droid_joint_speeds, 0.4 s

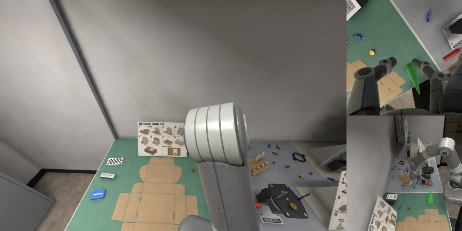R joints -60 28 -67 129 18 51 76, 463 -14 217, 1 -7 -100, -47 -88 6, 37, tips 0 -31 176, 30 125 157, 0 29 178, -30 120 161. Torso joints 841. Base. Camera 23 181 903, 75 22 -62, 28 -96 0

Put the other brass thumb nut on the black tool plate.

[0.20, 0.21, 0.66, -0.10, 0.30, -0.27, -0.46, 0.75, 0.000, 0.000, 0.000, 0.000, 0.000, 0.000, 0.000, 0.000, 0.000, 0.000, 0.000, 0.000, 0.000, 0.000, 0.000, 0.000]
